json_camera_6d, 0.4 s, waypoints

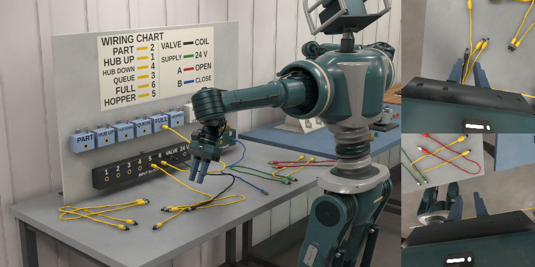R 489 -140 2232, 20 98 8, 68 -19 71, 27. L -15 151 1816, -29 96 -5, -70 -17 69, 27. Base. Camera 723, -1 -97 -26
{"right": {"position": [0.489, -0.140, 2.232], "rotation": [-0.709, 0.090, 0.699, 0.676, -0.193, 0.711], "gripper": 0.027}, "left": {"position": [-0.015, 0.151, 1.816], "rotation": [-0.650, -0.239, -0.721, -0.702, -0.174, 0.691], "gripper": 0.027}, "base": [0.000, 0.000, 0.000]}

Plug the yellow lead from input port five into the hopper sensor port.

{"right": {"position": [0.488, -0.140, 2.233], "rotation": [-0.709, 0.091, 0.699, 0.676, -0.194, 0.711], "gripper": 0.027}, "left": {"position": [-0.025, 0.196, 1.816], "rotation": [-0.641, -0.237, -0.730, -0.712, -0.172, 0.681], "gripper": 0.027}, "base": [0.000, 0.000, 0.000]}
